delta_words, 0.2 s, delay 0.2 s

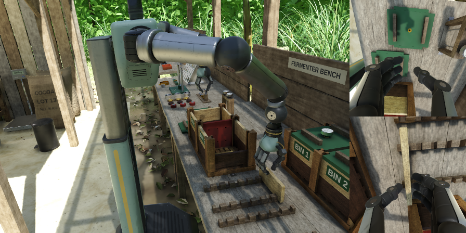R 330 596 850, -6 100 -1, -99 -6 -16, 21, tips 0 -20 145, 23 19 147, 0 18 147, -23 18 147. L 159 472 1610, 0 100 1, 99 0 16, 24, tips 0 22 145, 23 -20 147, 0 -20 147, -23 -20 147. Base. Camera 690, -3 38 93, 100 8 0

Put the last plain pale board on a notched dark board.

R down 7 tipaway 0 close 13t500506500i500493500m500492500r500494500 L right 0 close 1t500500500i500499500m500499500r500499500 B500500500
